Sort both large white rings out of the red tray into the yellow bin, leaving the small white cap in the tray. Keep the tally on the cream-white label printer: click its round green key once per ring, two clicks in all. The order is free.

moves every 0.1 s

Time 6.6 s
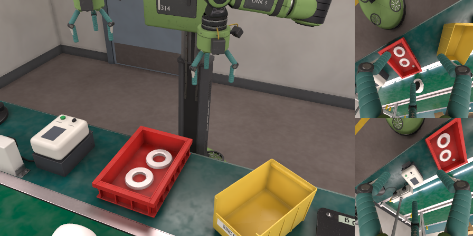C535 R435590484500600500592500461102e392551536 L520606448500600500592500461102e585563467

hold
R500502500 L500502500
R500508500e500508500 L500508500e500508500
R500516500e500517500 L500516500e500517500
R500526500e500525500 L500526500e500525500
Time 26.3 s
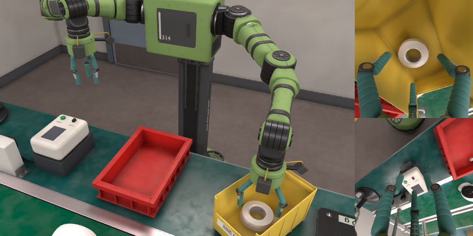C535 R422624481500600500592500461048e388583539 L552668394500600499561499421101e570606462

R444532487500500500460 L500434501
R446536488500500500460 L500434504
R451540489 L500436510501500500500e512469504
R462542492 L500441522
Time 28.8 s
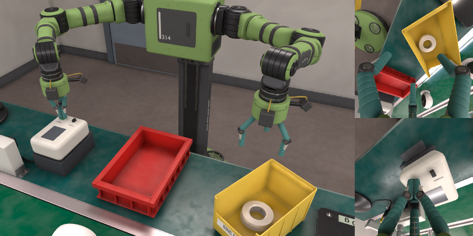C535 R399656477500600500592500461002e384598545 L552635412500600500561500421101e590591470

R500482500e499490500
R500487500e499492500
R500500500e500499500
R500512500
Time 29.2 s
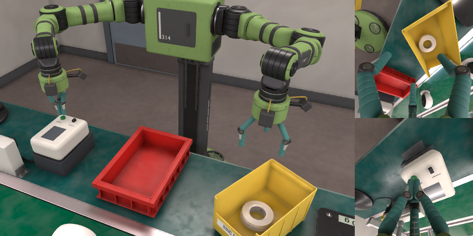C535 R399652477500600500592500461002e384596545 L552635412500600500561500421101e590591470

R500515500
R500511500
R500504500
R500489500
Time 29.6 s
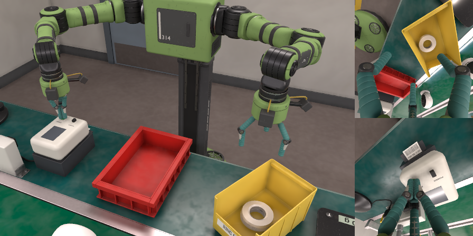C535 R399656477500600500592500461002e384597545 L552635412500600500561500421101e590591470

R500478500
R500477500
hold
hold
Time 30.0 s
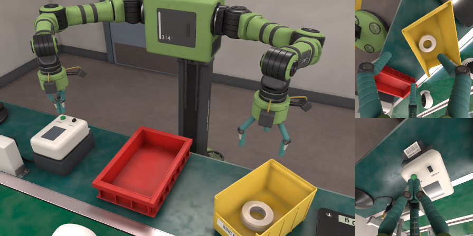C535 R399650477500600500592500461002e384595545 L552635412500600500561500421101e590591470

hold
hold
R501483501500500500540
R503466505500500500540
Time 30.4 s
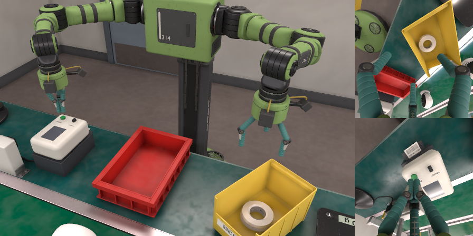C535 R399649477500600500592500461003e384595545 L552635412500600500561500421101e590591470

R509452516500500500540
R515452528500500500540
R518461535500500500540
R517472534500500500540
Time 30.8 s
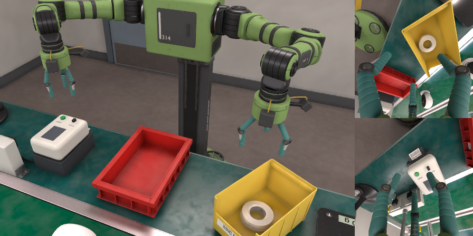C535 R403633484500600499592500461074e382589550 L552635412500600500561500421101e590591470

R511485524501500500528
hold
R502499503
hold
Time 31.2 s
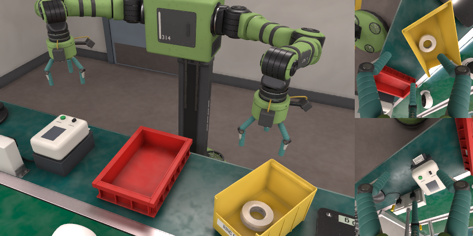C535 R406630490500600500592500461102e381588554 L552635412500600500561500421101e590591470

hold
hold
hold
hold
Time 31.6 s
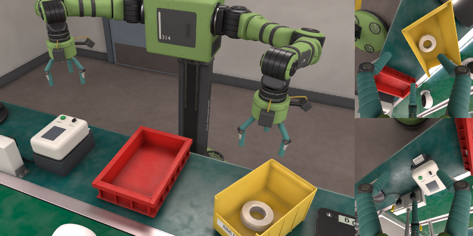C535 R406630490500600500592500461102e381588554 L552635412500600500561500421101e590591470

hold
hold
hold
hold
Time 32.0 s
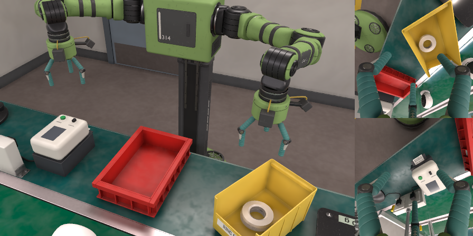C535 R406630490500600500592500461102e381588554 L552635412500600500561500421101e590591470

done
